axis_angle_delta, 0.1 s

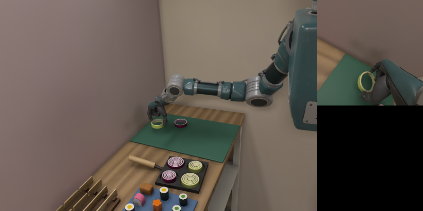R 611 -341 62, 1 -1 -100, 96 -27 2, 39, tips 15 10 124, 15 84 125, 7 43 73, -10 40 65, -22 39 59. Base. Camera 149 622 660, 38 -82 -43, -92 -38 -9

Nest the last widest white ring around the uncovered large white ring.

position: -3.2 2.7 0.9; rotation: 0.07 0.01 -1.00 1.0; gripper: 3.8; thumb: 0.0 0.1 0.0; index: 0.0 0.0 0.0; middle: 0.0 0.0 0.0; ring: 0.0 0.0 0.0; little: 0.0 0.0 0.0
base: 0.0 0.0 0.0
